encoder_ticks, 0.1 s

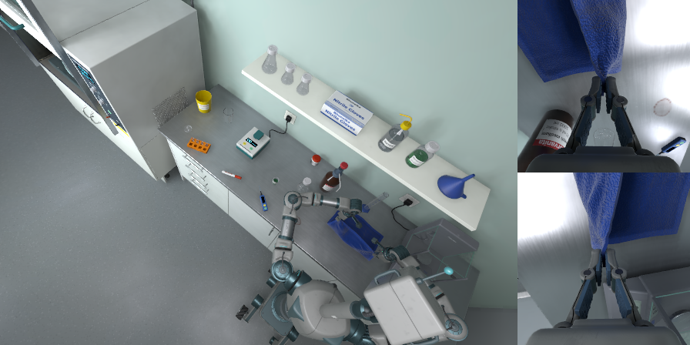R joints -47 142 57 112 -69 68 -21, 471 -152 114, 13 6 -99, 99 -10 12, 4. L joints 101 32 -84 95 -83 99 -44, 511 122 116, 1 -1 -100, -96 29 -1, 5. Torso joints 322. Base. Camera -212 348 1502, 41 21 -89, 62 -78 11
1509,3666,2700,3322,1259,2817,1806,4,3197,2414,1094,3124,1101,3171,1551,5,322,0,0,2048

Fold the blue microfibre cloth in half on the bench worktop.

1504,3669,2700,3299,1260,2817,1789,0,3204,2416,1089,3111,1102,3174,1621,0,323,0,0,2048
